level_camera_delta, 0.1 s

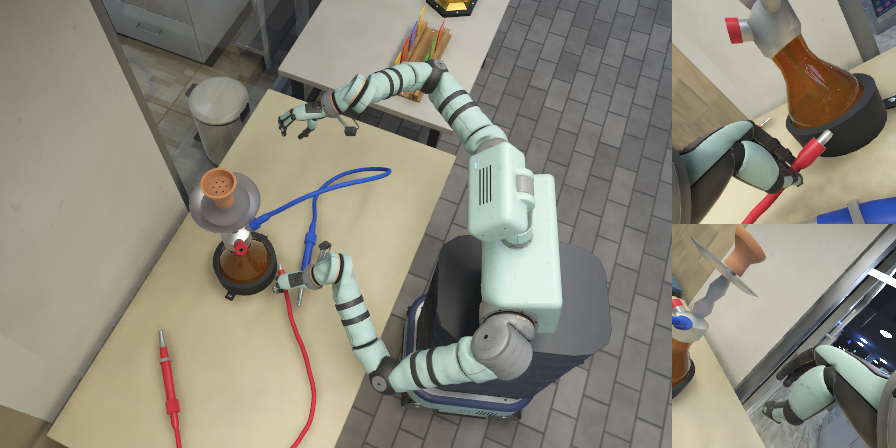R -104 1186 869, -43 90 -10, -90 -43 -1, 30, tips 13 18 104, 18 61 105, 3 61 105. L -136 1442 557, -28 96 10, 94 24 24, 7, tips 12 -24 105, 18 -44 106, 3 -44 107. Base. Camera 2260, 0 89 46, 100 0 0

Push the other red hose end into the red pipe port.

R499501500500500500501t500500500i500500500m500501500 L503478500505496517493t509448465i496534477m502520487 B500500500
